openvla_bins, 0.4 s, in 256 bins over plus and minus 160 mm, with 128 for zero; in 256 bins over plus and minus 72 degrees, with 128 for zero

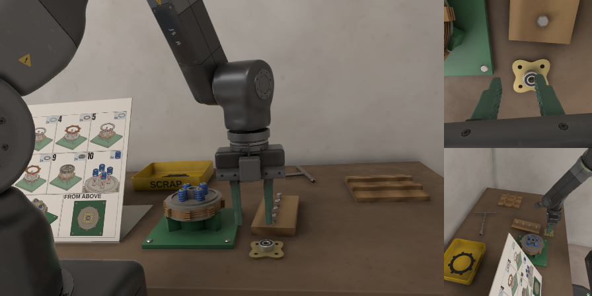R 54 118 620, 8 97 21, 99 -5 -11, 40. Base. Camera 1128, -8 -97 -21

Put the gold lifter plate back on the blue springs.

142 143 120 128 132 130 93 128 128 128
